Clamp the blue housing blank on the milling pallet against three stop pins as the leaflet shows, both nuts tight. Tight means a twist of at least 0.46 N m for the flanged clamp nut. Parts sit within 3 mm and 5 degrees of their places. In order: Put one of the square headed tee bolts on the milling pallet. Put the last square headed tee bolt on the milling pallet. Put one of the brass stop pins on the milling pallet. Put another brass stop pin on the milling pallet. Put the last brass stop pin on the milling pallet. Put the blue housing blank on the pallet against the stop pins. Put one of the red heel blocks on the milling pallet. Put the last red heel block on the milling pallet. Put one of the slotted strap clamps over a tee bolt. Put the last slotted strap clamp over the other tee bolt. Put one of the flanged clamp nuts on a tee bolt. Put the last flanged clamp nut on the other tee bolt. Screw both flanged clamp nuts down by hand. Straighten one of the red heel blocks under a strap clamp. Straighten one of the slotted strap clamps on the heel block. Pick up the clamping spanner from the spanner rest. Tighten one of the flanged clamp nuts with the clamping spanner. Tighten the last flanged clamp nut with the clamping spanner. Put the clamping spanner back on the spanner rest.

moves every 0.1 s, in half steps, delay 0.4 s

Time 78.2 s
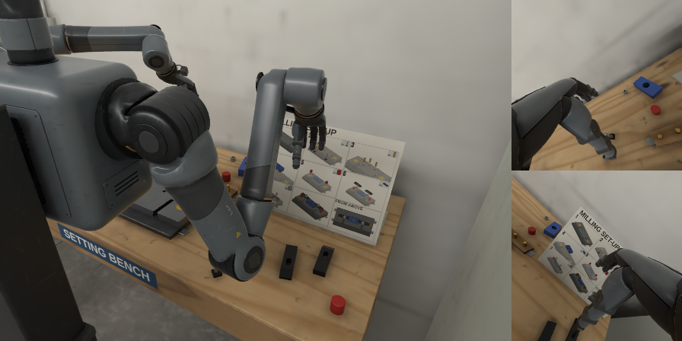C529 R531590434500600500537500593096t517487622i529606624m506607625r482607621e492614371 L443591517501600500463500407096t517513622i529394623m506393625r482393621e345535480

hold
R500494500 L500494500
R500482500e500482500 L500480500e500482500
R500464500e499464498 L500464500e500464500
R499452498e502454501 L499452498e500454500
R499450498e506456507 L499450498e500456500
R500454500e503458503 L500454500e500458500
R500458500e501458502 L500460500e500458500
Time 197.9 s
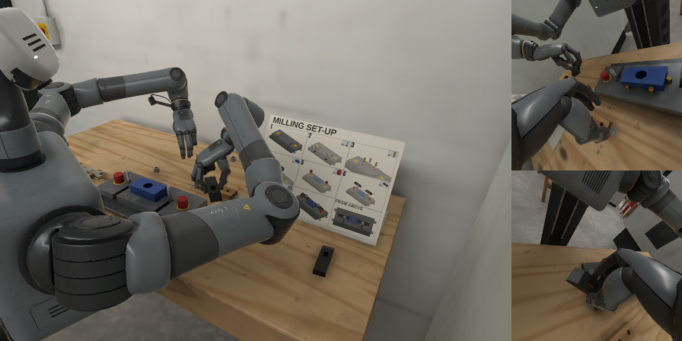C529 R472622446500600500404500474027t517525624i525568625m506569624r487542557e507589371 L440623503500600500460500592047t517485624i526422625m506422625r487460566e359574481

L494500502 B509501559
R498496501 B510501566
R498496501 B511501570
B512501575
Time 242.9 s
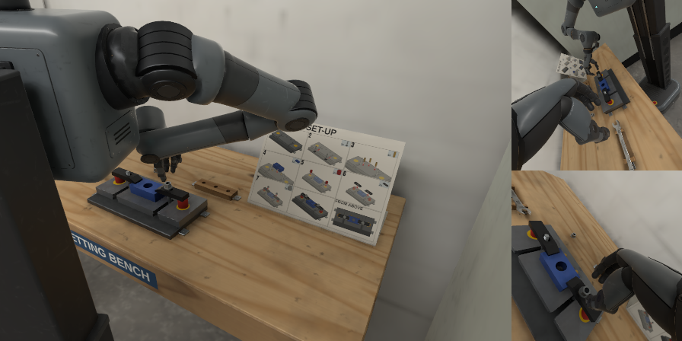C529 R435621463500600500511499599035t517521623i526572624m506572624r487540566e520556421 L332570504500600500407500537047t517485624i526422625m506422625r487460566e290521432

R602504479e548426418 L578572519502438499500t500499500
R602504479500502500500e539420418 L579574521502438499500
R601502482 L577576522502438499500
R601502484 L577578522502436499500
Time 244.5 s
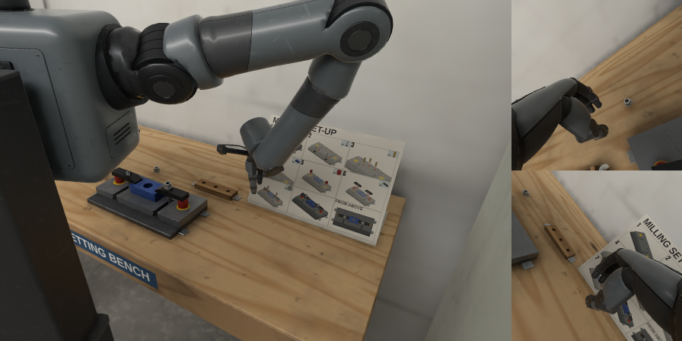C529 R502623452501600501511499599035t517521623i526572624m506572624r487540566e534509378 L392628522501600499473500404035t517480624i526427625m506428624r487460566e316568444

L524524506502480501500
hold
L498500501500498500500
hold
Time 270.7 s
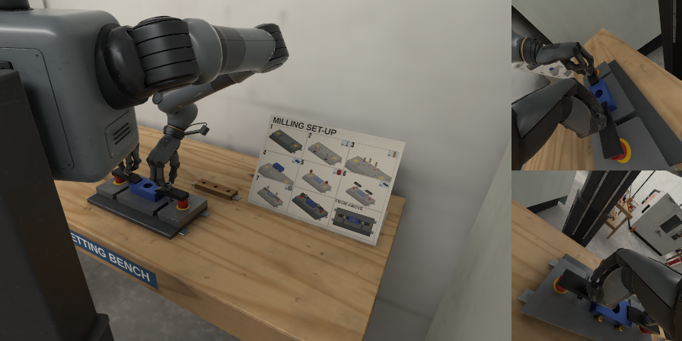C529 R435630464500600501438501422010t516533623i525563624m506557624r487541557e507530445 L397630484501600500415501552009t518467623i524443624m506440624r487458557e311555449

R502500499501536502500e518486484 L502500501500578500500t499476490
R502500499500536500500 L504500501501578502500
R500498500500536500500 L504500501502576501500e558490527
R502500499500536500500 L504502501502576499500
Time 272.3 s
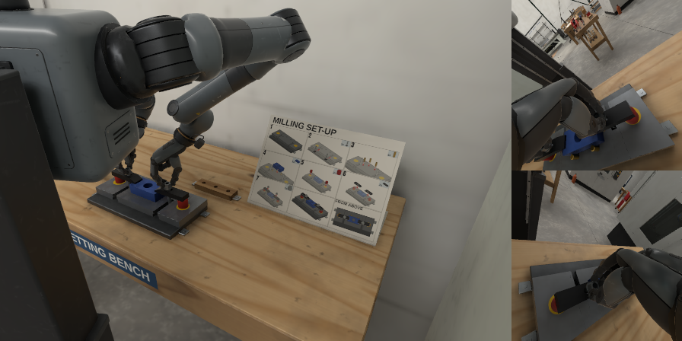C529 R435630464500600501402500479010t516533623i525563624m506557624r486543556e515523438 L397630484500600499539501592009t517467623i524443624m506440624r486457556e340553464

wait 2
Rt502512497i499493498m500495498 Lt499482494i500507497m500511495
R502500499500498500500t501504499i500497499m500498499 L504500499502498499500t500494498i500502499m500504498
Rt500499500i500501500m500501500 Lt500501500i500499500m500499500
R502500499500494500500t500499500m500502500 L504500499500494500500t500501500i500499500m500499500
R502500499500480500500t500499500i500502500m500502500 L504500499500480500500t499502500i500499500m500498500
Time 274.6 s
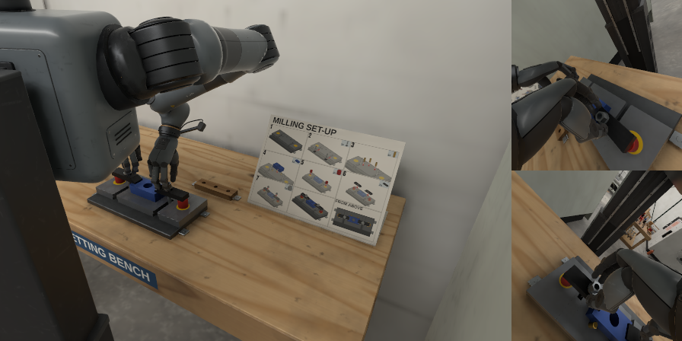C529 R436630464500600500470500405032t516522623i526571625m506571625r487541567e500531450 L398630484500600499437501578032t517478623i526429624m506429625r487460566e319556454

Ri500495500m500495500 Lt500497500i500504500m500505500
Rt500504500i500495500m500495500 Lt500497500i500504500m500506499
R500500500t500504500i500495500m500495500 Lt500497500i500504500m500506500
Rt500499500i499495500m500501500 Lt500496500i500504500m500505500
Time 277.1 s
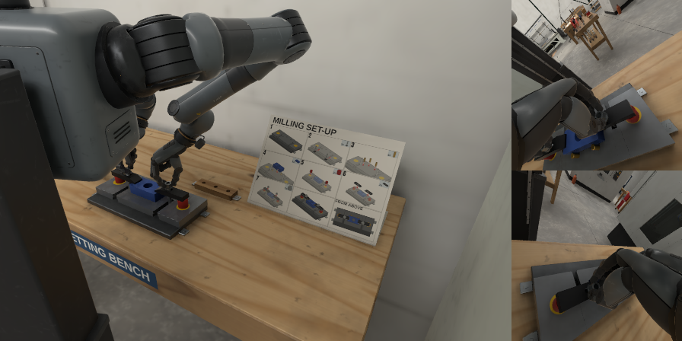C529 R435630464500600500402500479011t516532623i525560625m506559624r486542556e516523438 L397630484500600499539501592010t517468623i525438625m506444624r487458557e340554464

R501500502500498500500t501506498i500496499m500497499 Lt500494498i500504499m500503499
Rt500499500i500501500m500501500 L500500500500498500500t500501500i500499500m500499500
R500500500500496500500t500499500i500501500 L500500500500494500500t500501500m500499500
R500500500499484498500t500499500i500502500m500502500 L500500500500482500500t500501500i500498500m500498500
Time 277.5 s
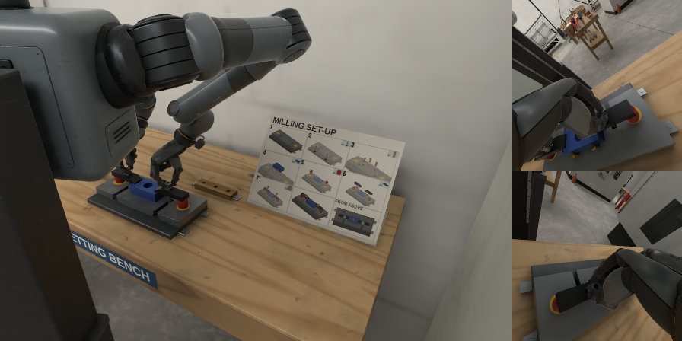C529 R435630464500600501402500479012t516532623i525560625m506560624r486542556e516523438 L397630484500600499538501592011t517468623i525438625m506444624r486457556e340554464

R502500499499468498500t500498500i500502500m500502500 L500500500500466500500t500502500i500498500m500497500
R501500502500446500500t500495500i501506500m500507500r500499502e480524518 L498500501500442500500t500505500i500495500m500492500r500501502e467502493
R500500500500428500500t500492500i501509499m500512499r500499505 L498500501500424500500t500508500i501492499m500487500r500501505
R500500500500420500500i501509499r500499505 L500498500499414498500t500506500i501494499r500503506
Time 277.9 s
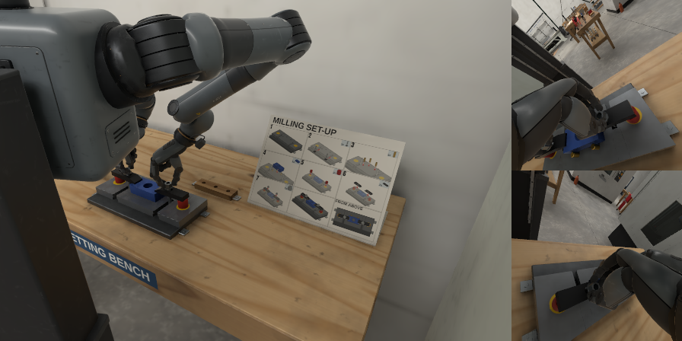C529 R435630464500600501404500473016t517530623i525563625m506561625r486542556e515524438 L398630484500600499532501595015t517470623i525436625m506442624r486457556e339554463

R498500501499418498500i500504500m500505500r500499506e449518539 L498500501499412498500i500497500m500494500r500502506
R498500501499418498500m500500501r500499505 L499500498500412500500r500501505
R500498500499422498500i500498500r500499504 L499498498500416500500r500500504e434498465
R500498500499436498500r500500503 L499498498499432498500
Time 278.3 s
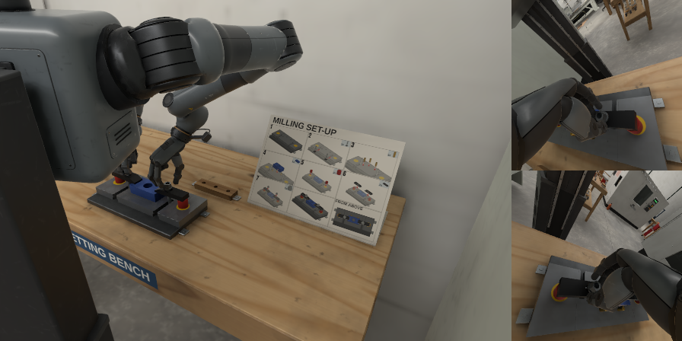C529 R436630464500600501428500431032t517523623i526572624m506572624r487541561e510530443 L398630484500600499481501598031t517477623i526429624m506430624r487459561e330555460

R500500500499454498500e462500521 L500498500499450498500
R502502499500476500500 L502500499500474500500
hold
R502500499
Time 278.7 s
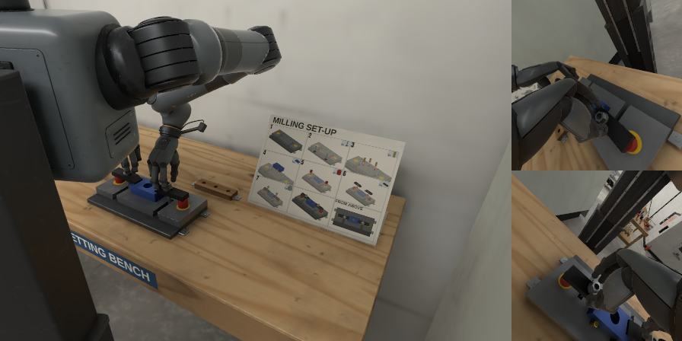C529 R435630464500600501476501403034t516522623i526572625m506572625r487540566e499532450 L397630484500600499428501570033t517478623i526428625m506429624r487460566e316555453

hold
Rt500502500i500498500m500496499 Lt500498500i500503500m500502500
Rt500504500i500496500m500494499 L498500499t500496500i499506500m500504500
Rm500495500 Lt500496500m500504500
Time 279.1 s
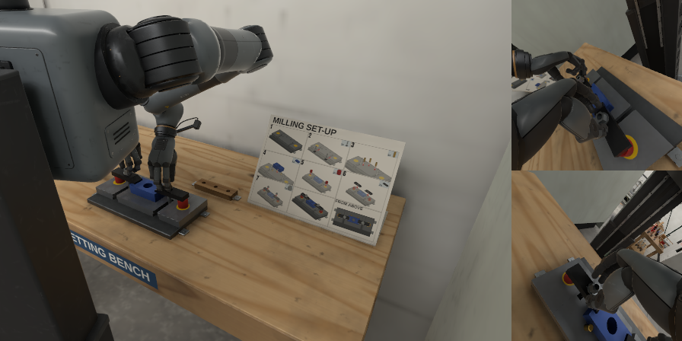C529 R436630464500600500487500401034t516522623i526572624m506572625r487540567e497532451 L398630484500600499421501561033t517478623i526428625m506429624r487460566e314555451

Rt500504500i500496500m500496500 Lt500496500i499506500m500504500
Rt500503500i500496500m500496500 Lt500497500i499506499m500504500
Rt500503500i500496500m500495500 Lt500497500i499506499m500504500
Rt500503500i500496500m500495500 Lt500497500i499505500m500504500
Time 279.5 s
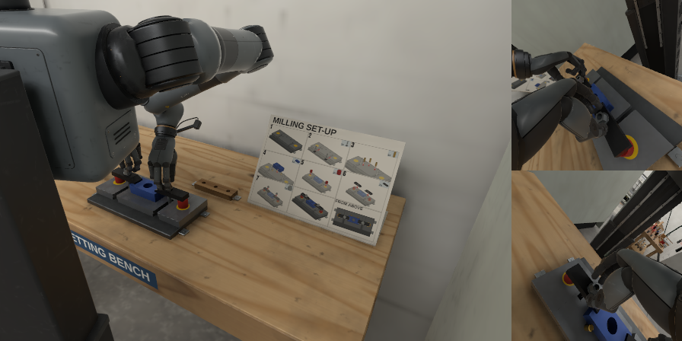C529 R435630464500600501486501401027t517525623i525568624m506567624r487540567e497532451 L398630484500600499421501561026t517475623i525433625m506432624r487460566e314555451

Rt500504500i500496500m500495500 L500500500t500496500i500502500m500504500
Rt500504500i500496500m500501500 Lt500501500i500498500m500504500
Rt500499500i500496500m500501500 Lm500504500
Ri500495500 Li500499500m500504500
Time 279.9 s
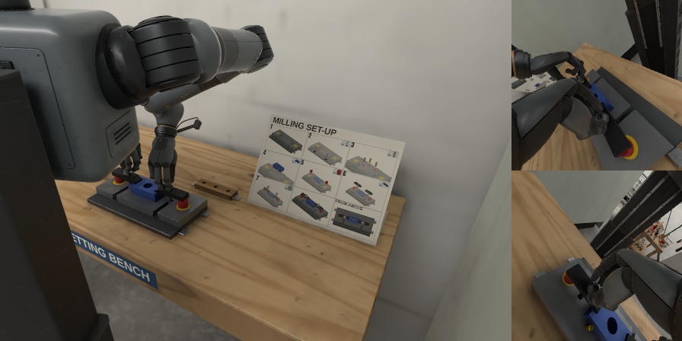C529 R436630464500600500486500401019t517528623i525564624m506563625r487540567e497532451 L398630484500600499421501561018t517472623i525439625m506437624r487460566e314555451

Rt501505498i500498499m500495498 Lm500504500
Rt502516496i500494498m500491497r500500497 Lm500505500
Ri500494497 Lm500505500
Rt501516496i499493498m500492497r500500497 Lm500505500
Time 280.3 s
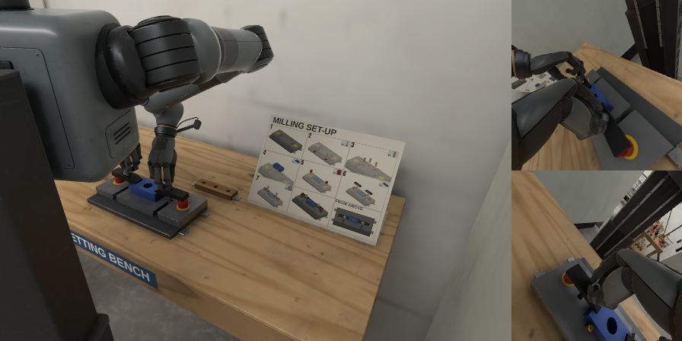C529 R436630464500600500486500401017t517528623i525560625m506563625r487540567e497532451 L398630484500600499421501561017t517473624i525437625m506441624r487460566e314555451

Rt501516495i499493497m500490496r500500497 Lt500494499i500503499m500501499
Rr500500497 Lt501488497i500506498m500503497r500499498
Rr500500497 Lt501487497r500500497
R500500500500502500500r500500497 L500500500500502500500i500506498m500504497
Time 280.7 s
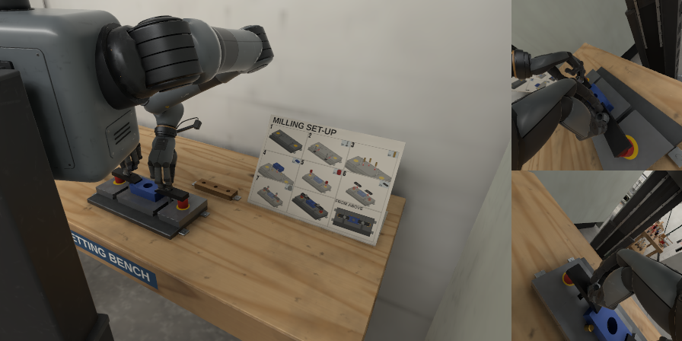C529 R436630464500600500486500401012t517532623i525559624m506562625r487540564e497532451 L398630484500600499421501561015t517473624i525437625m506446625r487460566e314555451

R500500500500516500500 L499498498500516500500t501487497i499508498m500505498r500500497
R500500500500536500500r500501497 L499498498500536500500t501485495i499509497m500506497r500500497
R502500499500556500500 L502500499500558500500t501485495i499510497
R502500499500572500500e546488472 L502500499500574500500t501483495i499512497m500507497r500500497
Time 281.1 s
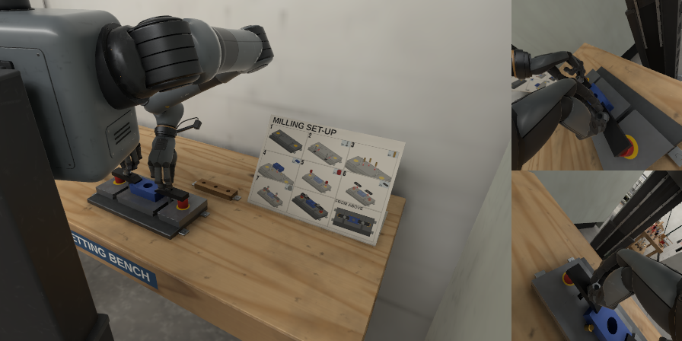C529 R436630464500600500486500401012t517532623i525559624m506562625r487541560e497532451 L398630484500600499421501562010t517469623i525438624m506447623r487460564e314555451

R500500500500580500500t502518494i499493498m500488495r500501499 L500500500500582500500i499512496
R500500500501582502500t502520493i499491497m500487494 L501500502502584499500t502480494i499513496m500508497r500499497e564490534
R500500500501582502500t502523491i499490496m500486493r500501499 L501500502502584501500t503478492i499514495m500509496
R500500500500578500500e539470468 L498500501501580502500t503476491m500509495
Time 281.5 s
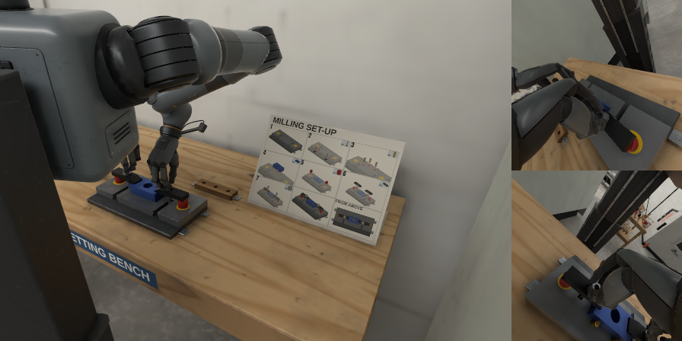C529 R436630464501600500449501414011t517532623i525559624m506562625r487541557e504531447 L398630484501600499452501588009t517469623i525439625m506448623r487460561e323556457

R499500502500564500500 L500500500501566502500i499515494r500499499
R499500502501546502500 L501500502500548500500
R499498502502524501500 L499500502500526500500
R499498502502508499500
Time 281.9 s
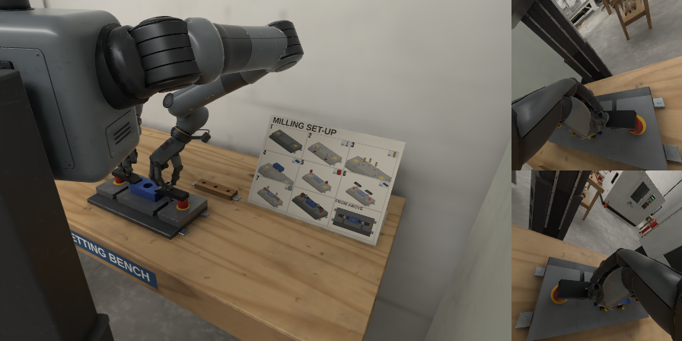C529 R436630463500600500409500458011t517533623i525558624m506562625r486543556e514526439 L398630484501600499512501599008t517468623i525439625m506449623r487459558e335554463

hold
hold
R501500502500498500500t502517494i499493497m500489495 L501500502502498499500t501483494i499512496m500506497r500499499
Rt501506498i500498499m500496498 Lt500494499i500504499m500502499r500499500
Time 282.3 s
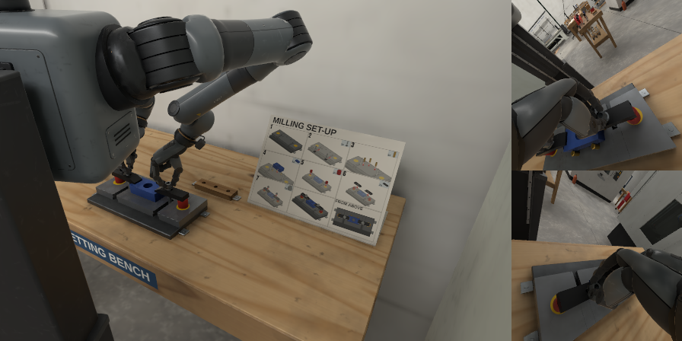C529 R435630463500600500402500479011t517533623i525559624m506562625r486543556e516523438 L398630484500600499535501594008t517468623i525439625m506449623r487458557e339554464

R501500502500496500500t500499500i500501500m500501500 L501500502500498500500t500501500i500499500m500499500r500501500
R501500502500494500500t500499500i500501500m500501500 L501502502500494500500t500501500i500499500m500499500r500501501
R501500502500480500500t500498500i500501500m500502500 L501502502500482500500t500502500i500499500m500498500
R501500502500462500500t500498500i500502500m500502500e489516512 L500500500500464500500t500502500i500498500m500498500
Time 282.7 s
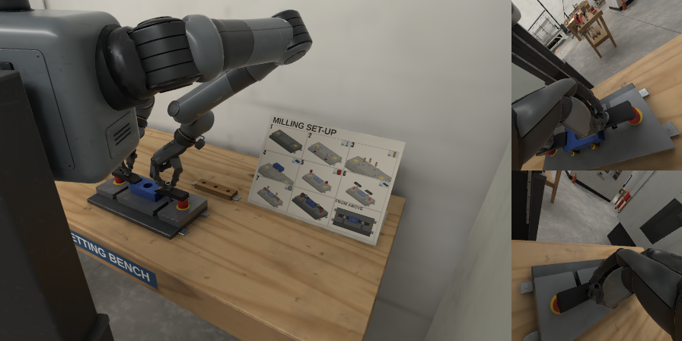C529 R435630463500600500402500479012t517533623i525559624m506562625r486543556e516523438 L398630484500600500534500594008t517468623i525438625m506448624r486457556e339554464

R499500502499438498500t500494500i501506500m500505500r500499502 L498500501500442500500t500505500i500495500m500493500r500500501
R498500501499418498500t500492500i501510500m500508499r500499505 L498502499500422500500t500510500i501490499m500482500r500501505
R498500501499408498500m500506500r500497506e447524542 L498502499499412498500t500507500i501493499m500484500r500502506e438506478
R498500501499410498500t500496501m500503500r500498506 L498500499499416498500i500497500r500501506
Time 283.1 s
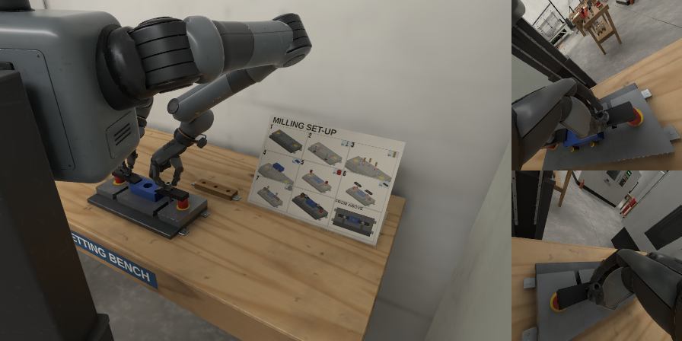C529 R436630464500600501407500464017t517530623i525562624m506565625r486543556e515526438 L398630484500600500520500598013t517471623i525436625m506445624r487458557e337554463

R500498500499424498500r500499505 L499498498499430498500r500500505
R501498498500446500500i500500501r500500504e463506523 L499498498499450498500
R502500499500472500500 L502498499500474500500m500500501
L502500499500492500500t500499500
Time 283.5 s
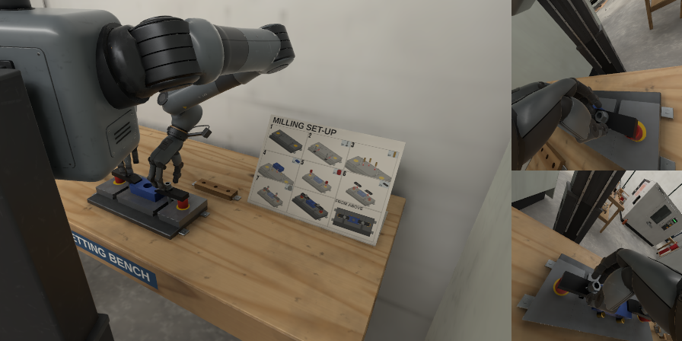C529 R435630464500600501447501415032t517523623i526571624m506572625r487540562e505531446 L398630484500600500460500592033t517478623i526428624m506429624r487460563e325555458

hold
hold
Rt500504500i500496500m500497500 L500500500t500498500i500504500m500503500
Rt500506500i499494500m500495500 Lt500496500i499506500m500506500
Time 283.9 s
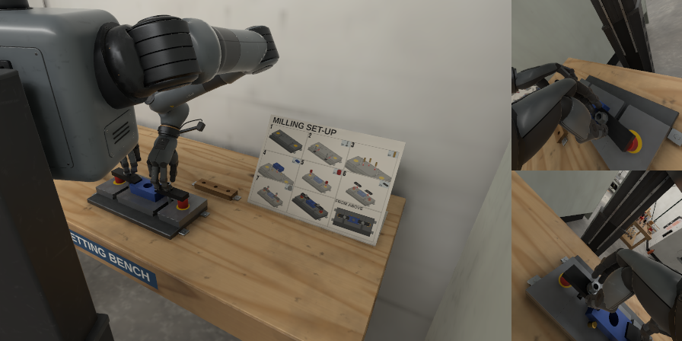C529 R435630464500600501470501405033t517522624i526572625m506572625r487540566e500532449 L398630484500600500439500579034t517479623i526429625m506428625r487460566e320555455

Rt500506500i499494500m500495500
Rt500505500i499494500m500495500 Lt500496501i499506500m500506500
Rt500505500i499494500m500495500 Lt500497501i499506500m500506500
Rt500505500i499493500m500495500 Lt500496500i499506500m500506500
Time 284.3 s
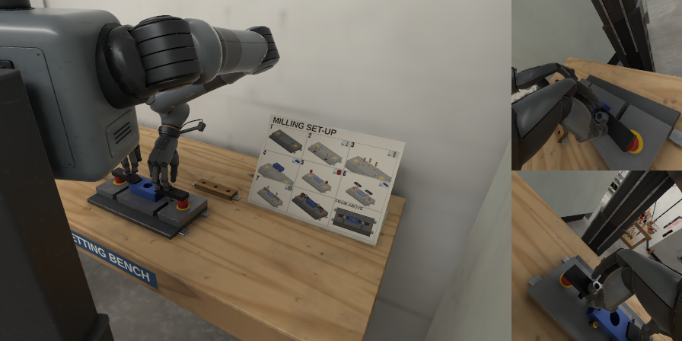C529 R435630464500600501470501405027t517525624i525568625m506569625r487540566e500532449 L398630484501600500439501580028t517476623i525432625m506431625r487460566e320555455

Rt500505500i499493500m500495500 Lt500494500i499506500m500506500
Rt500505499i500496499m500498499 Lt500498500i500501500m500506500
R500500500t501514495i499493497m500494497r500501498 Li500501499m500506499
Rt503524491i499489495m500490495r500500497 Lt500499499m500506500
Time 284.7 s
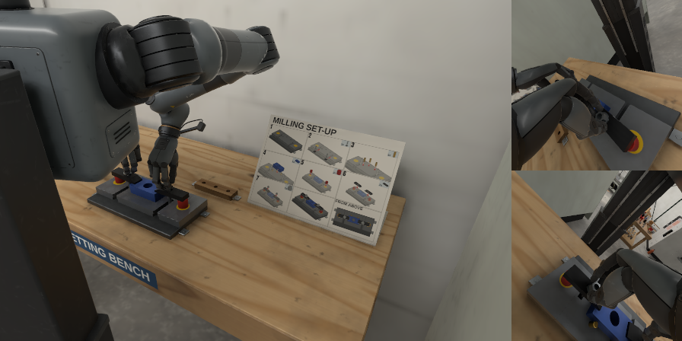C529 R436630464500600501470501405015t517531624i525562625m506564625r487540566e500532449 L398630484501600500440501580017t517472624i525438625m506438625r487460566e320555455

Rt504526489i499488495m500488494 Lt500495499i500504499m500501500
Ri499487495m500486494r500500497 Lt501486496i499509498m500503498r500500499
Rr500500497 Lt502477493i499513496m500507495r500500497
Rt503524491 Lt502475492i499515495m500509495
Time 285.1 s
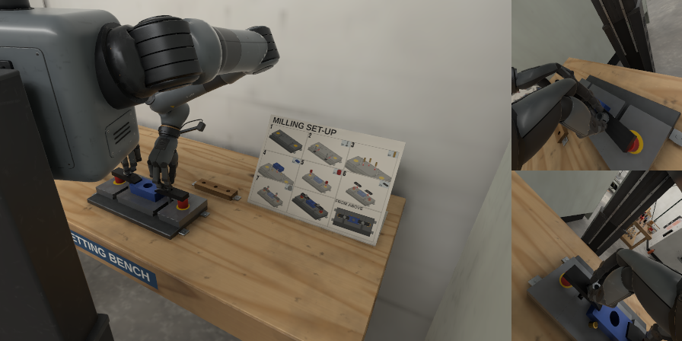C529 R436630464500600501470501405011t516533623i525559625m506563625r487540565e500532449 L398630484501600500440501580013t517472624i525438625m506445625r487460566e320555455

Rr500500497 L500500500500502500500t503476492r500500497
R500498500500514500500 L500498500500514500500i499516494m500508496r500500497
R500498500500530500500 L500500500500530500500
R500498500500546500500r500501498e532492481 L502500499500550500500r500500497
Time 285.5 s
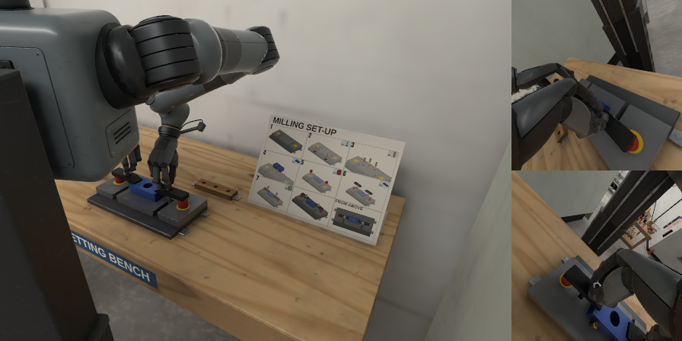C529 R436630464500600500470500405010t517534623i524558624m506563624r487540561e500532449 L398630484501600500439501580009t516468624i525439625m506447623r487459564e320555455

R500500500500560500500 L502500499500564500500
R500500500500566500500e540486472 L500500500501568502500t504475491i499517494r500499497
R500498500502568501500i499488496r500501499 L500500500502568501500t504474490m500509496
R501500502502568501500 L500500500502568499500r500499498
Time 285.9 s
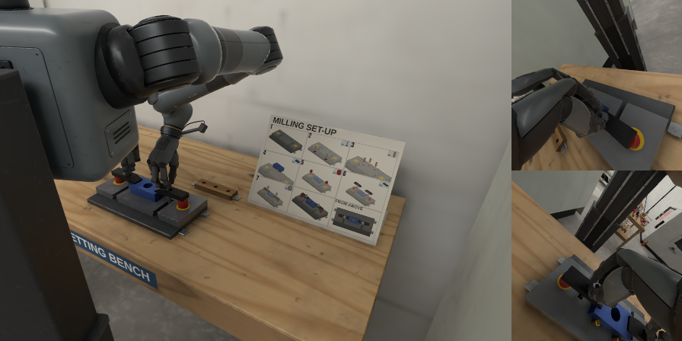C529 R435630464500600500451500413009t517534623i524558624m506563625r487541559e504531447 L398630484501600499459501591009t516468624i525439625m506447624r487459561e325555457

R501500502500564500500e530474475 L498500501500566500500i499518493m500509495r500499498
R501498502500552500500 L501500502501554502500
R499500504501538502500 L501500502501540502500
R499500504502520501500 L501500502500520500500
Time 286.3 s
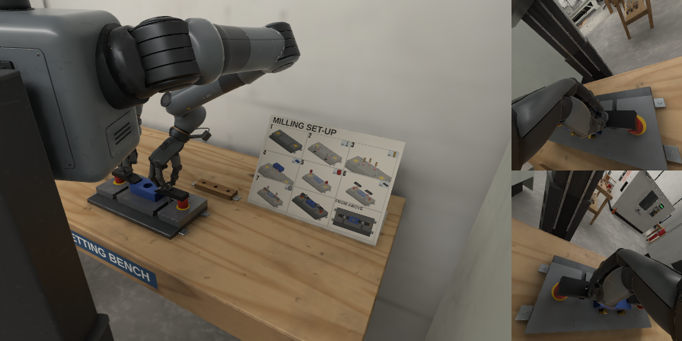C529 R435630463500600501415501448009t517535623i525558625m506563625r487542557e513528440 L398630484501600500509500600008t517468624i525439626m506447624r487458558e335555462

R499498504502506499500
hold
R499500504
Lt503478492i499516494m500506496r500499500
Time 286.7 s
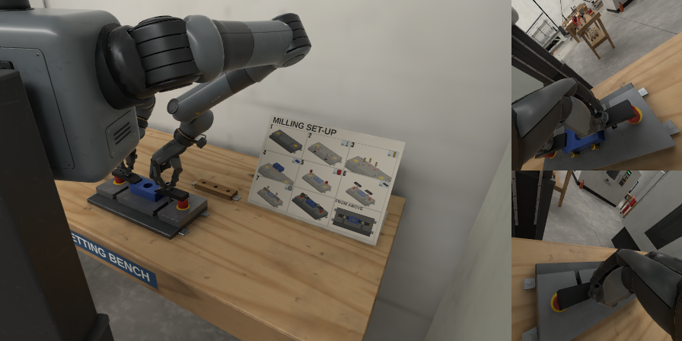C529 R436630463500600500403500475009t517535623i524558625m506563625r487542557e516524438 L398630484500600499539501592008t517468624i525439625m506447624r486458556e340554464

Rt501516494i499492497m500491496 Lt502485495i499511496m500505497
Rt500504499i500498499m500498499 Lt500496499i500503499m500501499r500501500
R501500504500498500500t500499500i500501500m500501500 Lt500501500i500499500m500499500r500501500
R501500504500496500500t500499500i500501500m500501500 L500500500500498500500t500501500i500499500m500499500
R501500504502492499500t500498500i500502500m500502500 L500500500500492500500t500502500i500499500m500498500
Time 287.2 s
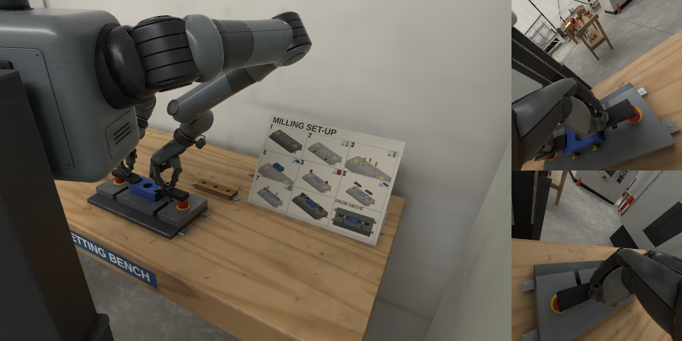C529 R435630463500600500403500475010t517534623i524558625m506563625r487542557e516524438 L398630484500600499538501592008t517468624i525439625m506447623r486457556e340554464

R501500504502478499500t500498500i500502500m500502500 L500500500500478500500t500502500i500498500m500498500e487496499
R501500502500458500500t500493500i501508500m500507500r500499502 L498500501500458500500t500506499i501494499m500490500r500501502
R500502500499434498500t500490500i501512499m500509500r500499505e470524527 L498500501500432500500t500510500i501491499m500484501r500501505
R498500501499418498500m500505500r500498506 L500500500499416498500t500507500i501493499r500500507
